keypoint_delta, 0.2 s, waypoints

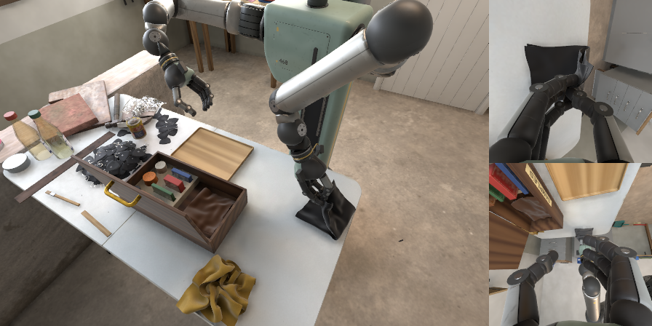R -165 487 684, 52 66 -54, 67 8 74, 38, tips 0 -29 145, 23 28 147, 0 27 147, -23 28 146. L 207 654 447, 44 83 -33, 67 -55 -50, 0, tips 0 1 144, 23 3 144, 0 -13 150, -23 2 144. Base. Camera 729, -3 74 67, 100 4 0

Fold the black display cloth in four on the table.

R500500500497500496503501503t500499500i500500500m500501500r500500500 L486516512510489492512491491t500491495i500500500m500516494r500500500
